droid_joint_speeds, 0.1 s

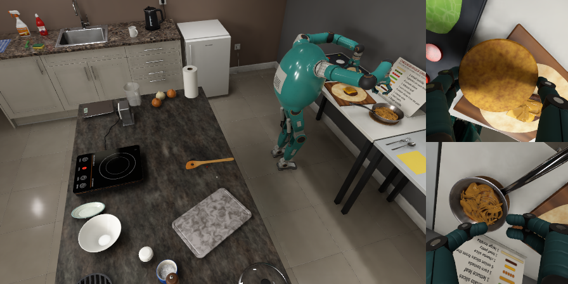R joints 77 97 -58 118 95 -85 -87, 409 -377 1051, 20 -6 -98, -61 77 -17, 26, tips 0 -22 129, 12 21 131, -12 21 131. L joints 86 40 -67 95 -93 93 15, 454 64 954, 0 0 -100, 54 -84 0, 120, tips 0 73 146, 12 -64 147, -12 -65 147. Torso joints 485. Base. Camera -1049 -1829 2151, 11 71 -69, 99 -16 0

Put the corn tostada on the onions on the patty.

[0.00, 0.00, 0.00, 0.00, 0.00, 0.00, 0.00, 0.79, 0.000, 0.000, 0.000, 0.000, 0.000, 0.000, 0.000, 0.000, 0.000, 0.16, -0.61, -0.08, -0.15, -0.06, 0.03, 0.74, 0.16, 0.000, 0.000, 0.000, 0.000, 0.000, 0.000, 0.000, 0.014, -0.001, 0.000, 0.000, 0.000, 0.00]
